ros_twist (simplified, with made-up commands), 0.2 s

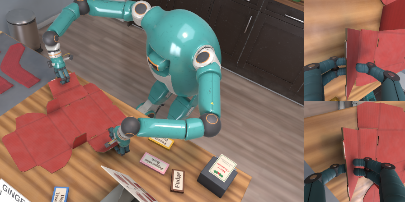R 556 -234 46, 0 37 -93, -2 93 37, 5, tips 0 -17 128, 12 5 129, -12 5 129. L 551 217 47, -1 -38 -92, 1 -92 38, 11, tips 0 11 125, 12 -18 128, -12 -17 128. Base. Camera 1001 817 1128, -50 -48 -72, -77 63 12

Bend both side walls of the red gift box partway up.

right_twist: {linear: {x: 0.000, y: 0.000, z: 0.000}, angular: {x: 0.00, y: 0.00, z: 0.00}}
right_gripper: {position: 0.000}
right_thumb: {thumb_x: 0.000, thumb_y: 0.019, thumb_z: -0.008}
right_index: {index_x: 0.000, index_y: -0.008, index_z: -0.009}
right_middle: {middle_x: 0.000, middle_y: -0.008, middle_z: -0.009}
left_twist: {linear: {x: 0.000, y: 0.000, z: 0.000}, angular: {x: 0.00, y: 0.00, z: 0.00}}
left_gripper: {position: 0.001}
left_thumb: {thumb_x: 0.000, thumb_y: -0.015, thumb_z: 0.002}
left_index: {index_x: 0.000, index_y: 0.011, index_z: 0.000}
left_middle: {middle_x: 0.000, middle_y: 0.014, middle_z: 0.002}
cmd_vel: {linear: {x: 0.000, y: 0.000}, angular: {z: 0.00}}
